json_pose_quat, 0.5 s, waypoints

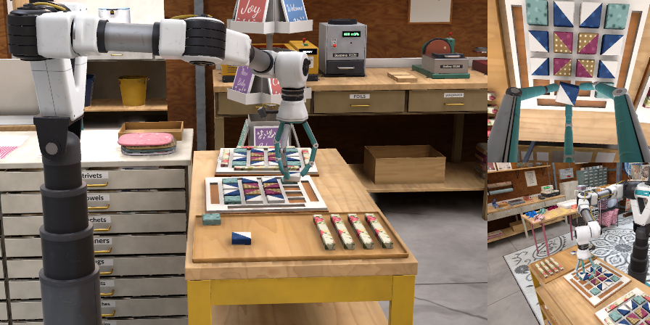R 607 111 70, 0 0 -100, 32 95 0, 49, tips 0 -30 199, 27 16 199, -26 15 199. Base. Camera 659 -1818 605, -9 96 -25, 100 9 -1
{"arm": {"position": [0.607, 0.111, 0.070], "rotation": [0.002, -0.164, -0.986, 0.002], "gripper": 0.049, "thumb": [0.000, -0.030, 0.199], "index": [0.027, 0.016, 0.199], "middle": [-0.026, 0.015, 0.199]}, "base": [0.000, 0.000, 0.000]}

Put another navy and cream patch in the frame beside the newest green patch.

{"arm": {"position": [0.603, 0.153, 0.050], "rotation": [-0.002, -0.058, -0.998, 0.001], "gripper": 0.034, "thumb": [0.000, -0.026, 0.198], "index": [0.020, 0.012, 0.197], "middle": [-0.020, 0.012, 0.198]}}
